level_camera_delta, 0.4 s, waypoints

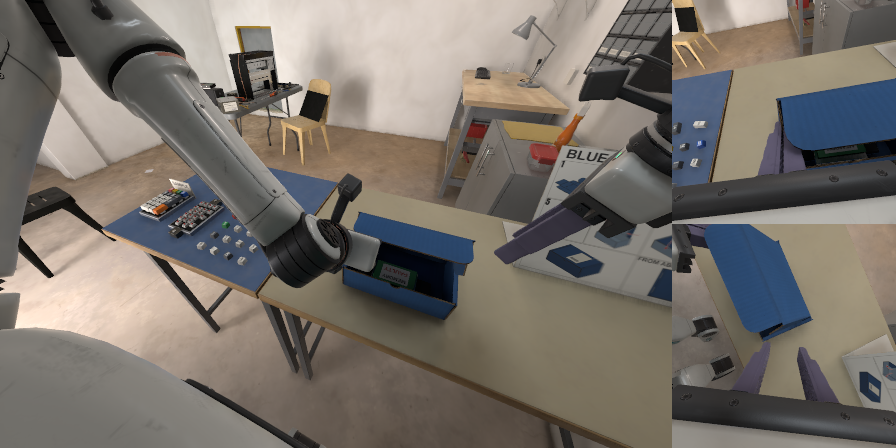R 271 248 229, -12 96 27, 81 -7 58, 45. L 42 346 341, 29 64 71, 92 1 -39, 2. Base. Camera 472, 0 67 74, 100 0 0

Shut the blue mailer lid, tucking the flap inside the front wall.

R437497541491438500500 L500500500500500499499 B500500500
